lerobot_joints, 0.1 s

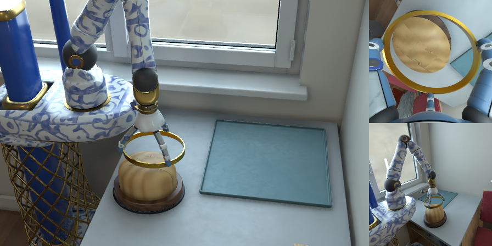R joints -7 25 -43 138 40 29 -84, 318 -156 171, 1 2 -100, 97 25 1, 142, tips 0 -95 138, 83 48 137, -83 48 137. Torso joints 581. Base. Camera 663 -1321 1112, -16 80 -57, 98 18 -2
{"j1.pos": -7.3, "j2.pos": 25.3, "j3.pos": -43.4, "j4.pos": 138.2, "j5.pos": 39.7, "j6.pos": 29.2, "j7.pos": -83.9, "grip.pos": 100, "thumb_x.pos": 0.0, "thumb_y.pos": -95.1, "thumb_z.pos": 137.8, "index_x.pos": 83.0, "index_y.pos": 48.2, "index_z.pos": 137.3, "middle_x.pos": -83.5, "middle_y.pos": 48.1, "middle_z.pos": 137.0, "t1.pos": 580.7, "forward.pos": 0.0, "left.pos": 0.0, "turn_left.pos": 0.0}

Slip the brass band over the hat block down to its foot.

{"j1.pos": -0.5, "j2.pos": 27.0, "j3.pos": -40.3, "j4.pos": 139.6, "j5.pos": 43.6, "j6.pos": 26.1, "j7.pos": -91.8, "grip.pos": 100, "thumb_x.pos": 0.0, "thumb_y.pos": -81.6, "thumb_z.pos": 143.6, "index_x.pos": 66.1, "index_y.pos": 38.3, "index_z.pos": 145.7, "middle_x.pos": -65.7, "middle_y.pos": 37.9, "middle_z.pos": 145.6, "t1.pos": 580.6, "forward.pos": 0.1, "left.pos": 0.0, "turn_left.pos": 0.0}
